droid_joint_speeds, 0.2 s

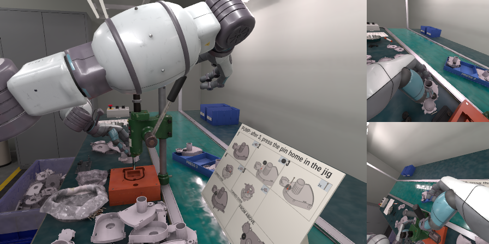R joints 135 30 -68 33 125 -91 27, 945 -226 1202, -45 79 -42, 88 31 -36, 72, tips 21 11 153, 30 104 155, 6 104 154. L joints 121 47 -94 126 32 -98 155, 759 146 861, 57 -28 -78, -44 -90 0, 19, tips 21 -38 152, 34 -77 155, 8 -78 154. Torso joints 283. Base. Camera 724 -904 1231, 26 94 -23, 96 -27 1

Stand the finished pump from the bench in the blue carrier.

[-0.02, 0.00, 0.00, 0.00, 0.00, 0.00, -0.01, 0.39, 0.000, 0.000, 0.000, 0.000, 0.000, 0.000, 0.000, 0.000, 0.000, 0.12, 0.09, 0.10, -0.37, 0.11, 0.81, -0.75, 0.96, 0.000, 0.000, 0.000, 0.000, 0.000, 0.000, 0.000, 0.000, 0.000, 0.007, 0.000, 0.000, 0.00]
